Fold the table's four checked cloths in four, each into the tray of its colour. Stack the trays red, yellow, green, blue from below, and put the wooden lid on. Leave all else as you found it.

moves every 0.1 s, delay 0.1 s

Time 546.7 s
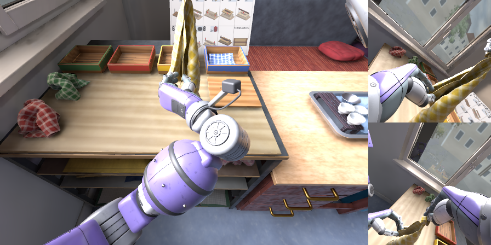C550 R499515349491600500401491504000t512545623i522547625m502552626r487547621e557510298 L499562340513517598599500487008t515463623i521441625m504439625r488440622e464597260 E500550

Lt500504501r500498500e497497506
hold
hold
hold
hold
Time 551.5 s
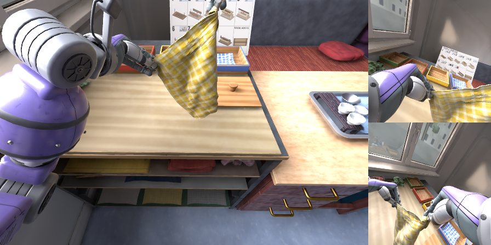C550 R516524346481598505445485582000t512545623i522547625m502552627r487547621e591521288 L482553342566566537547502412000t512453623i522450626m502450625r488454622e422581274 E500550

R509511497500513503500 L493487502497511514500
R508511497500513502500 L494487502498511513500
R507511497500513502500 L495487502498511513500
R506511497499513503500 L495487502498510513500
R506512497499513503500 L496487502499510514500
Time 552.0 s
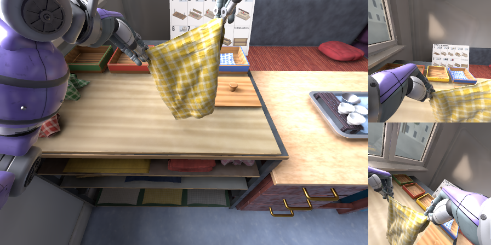C550 R520530344478597510467483593000t512545623i522547625m502552627r487547621e596524284 L478547342554582522528507404000t511453623i522451625m501449625r488454622e418569282 E500550

R506511497500513503500 L497488501501509514500
R505511497500512503500 L497488501502509514500
R505511496499512503500e506501495 L498487501502509514500
R504511497499512503500 L499487501502509514500e493475507
R503509497499510503500 L499489500502507512500e491476505
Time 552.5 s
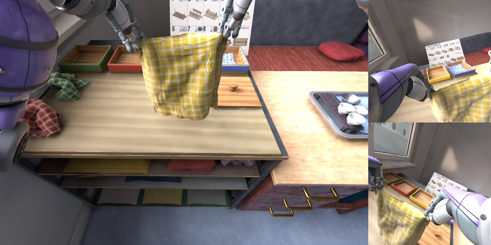C550 R523536343475596514490483598000t511545623i522547625m502552627r487547621e599526282 L476541343535592516509514401000t511453623i522451625m501449625r488454622e417558288 E500550

R502507498499507502500 L499493500502505508500e492482502
R501503499500504501500 L500496500501503504500e496491501
hold
hold
hold
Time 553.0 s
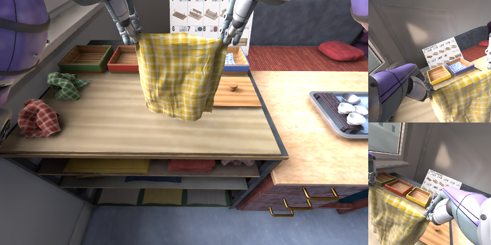C550 R524538342474595516499483599000t511545623i522547625m502552627r487547621e600527281 L475538343526595516501516401000t511452623i522451625m501449625r488454622e414550289 E500550

hold
hold
hold
hold
hold
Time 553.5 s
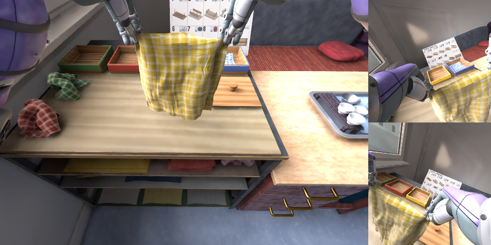C550 R524538342474595516499483599000t511545623i522547625m502552627r487547621e600527281 L475538343526595516501517401000t511452623i522451625m501449625r488454622e414550289 E500550

hold
hold
hold
hold
hold
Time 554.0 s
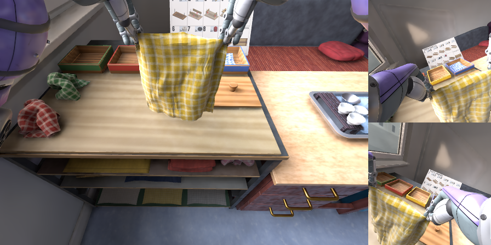C550 R524538342474595516499483599000t511545623i522547625m502552627r487547621e600527281 L475538343526595516501517401000t511452623i522451625m501449625r488454622e414550289 E500550

hold
hold
hold
hold
hold
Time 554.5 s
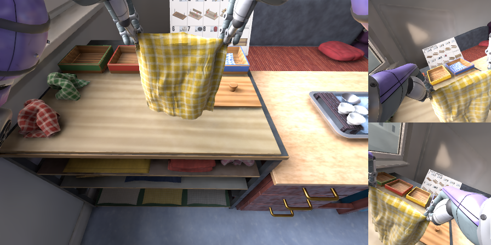C550 R524538342474595516499483599000t511545623i522547625m502552627r487547621e600527281 L475538343526595516501517401000t511452623i522451625m501449625r488454622e414550289 E500550

hold
hold
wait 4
B500501499
B499503494
B497508486
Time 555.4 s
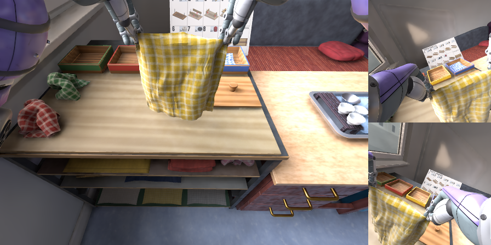C550 R524538342474595516499483599000t511545623i522547625m502552627r487547621e600527281 L475538343526595516501517401000t511452623i522451625m501449625r488454622e414550289 E500550

B495514476
B493519468
B491523461
B490527454
B490531447
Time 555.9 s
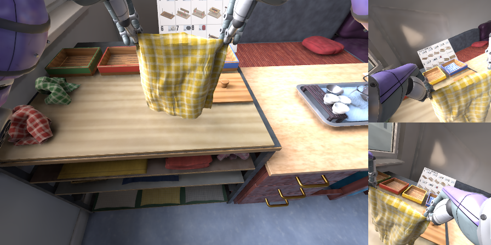C550 R524538342474595516499483599000t511545623i522547625m502552627r487547621e600527281 L475538343526595516501516401000t511452623i522451625m501449626r488454622e414550289 E500550

B489534441
B488537437
B487538435
B487539433
B487540431
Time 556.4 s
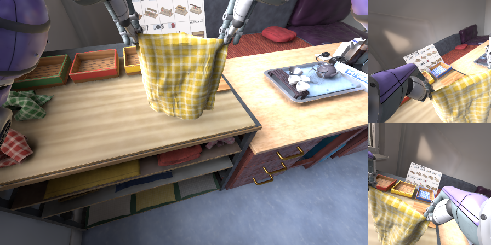C550 R524538342474595516499483599000t511545623i522547625m502552627r487547621e600527281 L475538343526595516501517401000t511452623i522452625m501448626r488454622e414550289 E500550

B487541431
B488539433
B488537436
B488535439
B489533444
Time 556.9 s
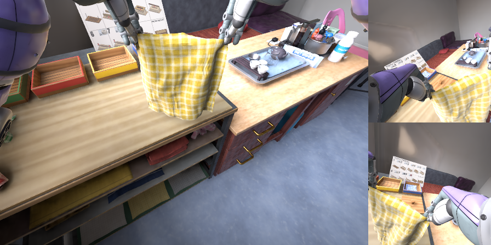C550 R524538342474595516499483598000t511545623i522547624m502552627r487547621e600527281 L475538343526595516502516401000t511452623i522452625m501447626r488454622e414550289 E500550

B490530449
B491526456
B493521464
B494516471
B496511480
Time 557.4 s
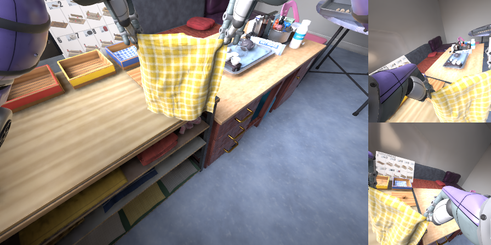C550 R524538342474595516499483599000t511545623i522547624m502552627r487547621e600527281 L475538343526595516501517401000t510452623i522452625m501447626r488454622e415550289 E500550

B497506488
hold
hold
hold
hold
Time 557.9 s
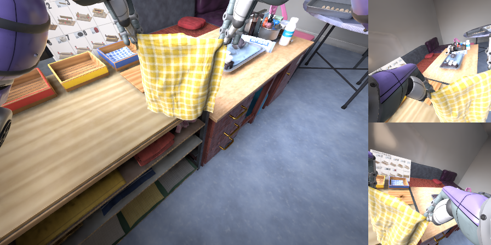C550 R524538342474595516499483599000t511545623i522547624m502553627r487547621e600527281 L475538343526595516502517401000t510452623i522452625m501447626r488454622e414550289 E500550

hold
hold
hold
hold
hold
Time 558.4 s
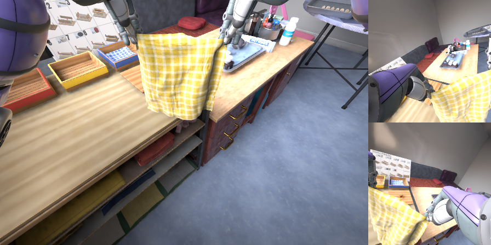C550 R524538342474595516499483599000t511545623i522547624m502553627r487547621e600527281 L475538343526595516502517401000t510452623i522452625m501447626r488454622e414550289 E500550

hold
hold
R494500496 L496500499500501500500
R488500492500501500500 L491500499500503501500
R480500487500502500500 L484500498500505501500
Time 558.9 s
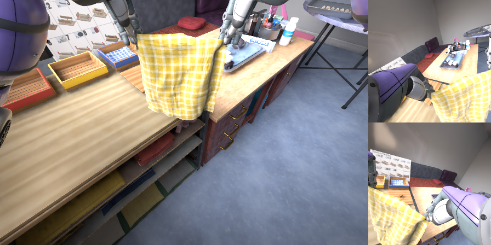C550 R523538341474595516499483599000t511545623i522547624m502553627r487547621e600527281 L475538343526595516501517401000t510452623i522452625m501447626r488454622e414550289 E500550

R474500483500503500500 L480501498500506501500
R472501482500503500500 L478501497501507501500
R472501482500502500500 L478500497501507501500
R472501481499502500500 L478500497500507501500
R472500481500503500500e476492514 L478501497500506501500
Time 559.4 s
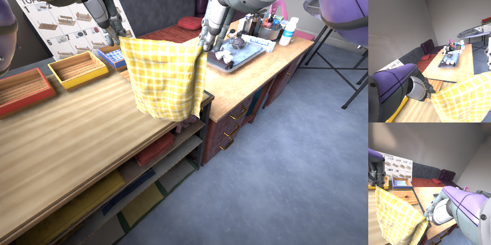C550 R510538334474595517503483598000t511545623i522547624m502553627r487547621e592525288 L465538342526595514490517402000t510452623i522452625m501447626r488454622e406551283 E500550

R471500481500503500500e475489513 L478501497500506501500
R471501481500503500500 L478500497500507501500
R472501482 L479500498500507501500
R472501482499502500500e472487510 L479501498501506501500
R472500481499503500500e473475506 L478501498501506501500e493501493
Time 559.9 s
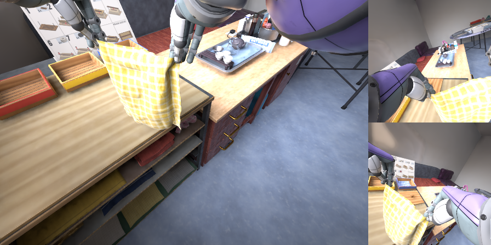C550 R496539324475595519507483598000t511545623i522547624m502553627r487547621e578522295 L454539340526596511479517404000t510452623i522452625m501447627r488454622e399552277 E500550

R472500481500503500500e473467502 L478500497500507501500e489500489
R472500481500503500500e473466500 L478500497500507501500
R472500481e470471499 L478500497501506501500
R472500482500502500500e468472497 L479501497501506501500
R472501482500503500500e467475496 L479501498500507501500
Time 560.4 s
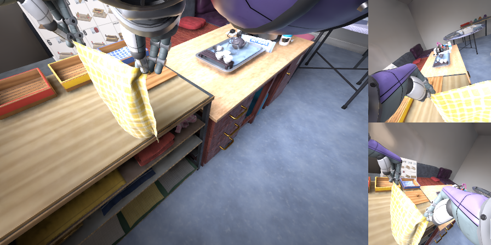C550 R481539314476595519512483598000t511545623i522547624m502553627r487547621e563506296 L443539339525596509468518407000t510451623i522452625m501447627r488454622e393552271 E500550

R472501482500503500500e466474493 L478501497500507502500
R473501482499503500500e466479492 L478501497500506502500
R472500481e464490495 L478500497501506501500
R473500482500502500500e463507501 L479500498500506501500
R477500485500502500500e468516504 L483500499500506501500
